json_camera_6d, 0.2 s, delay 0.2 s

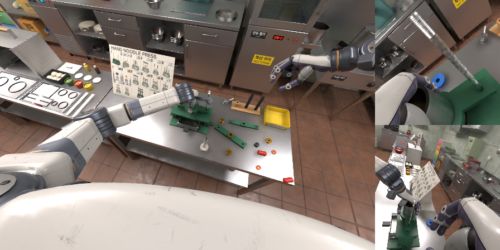R 327 -150 516, -43 54 72, -66 -73 16, 26, tips 15 26 124, 24 67 125, 7 67 125, -10 40 66, -21 39 60. L 26 -103 775, -2 51 86, -28 82 -50, 74, tips 15 -4 125, 21 -92 126, 4 -92 125, -12 -87 121, -28 -89 109. Base. Head 9 58. Camera 1502, 0 -53 -85
{"right": {"position": [0.327, -0.150, 0.516], "rotation": [-0.611, 0.407, -0.679, -0.662, -0.733, 0.156], "gripper": 0.026, "thumb": [0.015, 0.026, 0.124], "index": [0.024, 0.067, 0.125], "middle": [0.007, 0.067, 0.125], "ring": [-0.010, 0.040, 0.066], "little": [-0.021, 0.039, 0.060]}, "left": {"position": [0.026, -0.103, 0.775], "rotation": [0.961, 0.250, -0.122, -0.277, 0.822, -0.499], "gripper": 0.074, "thumb": [0.015, -0.004, 0.125], "index": [0.021, -0.092, 0.126], "middle": [0.004, -0.092, 0.125], "ring": [-0.012, -0.087, 0.121], "little": [-0.028, -0.089, 0.109]}, "base": [0.000, 0.000, 0.000], "head": [0.157, 1.012]}

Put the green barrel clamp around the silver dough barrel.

{"right": {"position": [0.327, -0.150, 0.515], "rotation": [-0.611, 0.407, -0.679, -0.662, -0.733, 0.155], "gripper": 0.027, "thumb": [0.015, 0.026, 0.124], "index": [0.024, 0.067, 0.125], "middle": [0.007, 0.067, 0.125], "ring": [-0.010, 0.040, 0.065], "little": [-0.021, 0.039, 0.060]}, "left": {"position": [0.026, -0.102, 0.777], "rotation": [0.961, 0.248, -0.121, -0.275, 0.823, -0.498], "gripper": 0.076, "thumb": [0.015, -0.001, 0.124], "index": [0.021, -0.094, 0.125], "middle": [0.004, -0.094, 0.125], "ring": [-0.012, -0.089, 0.121], "little": [-0.028, -0.091, 0.109]}, "base": [0.000, 0.000, 0.000], "head": [0.155, 1.011]}
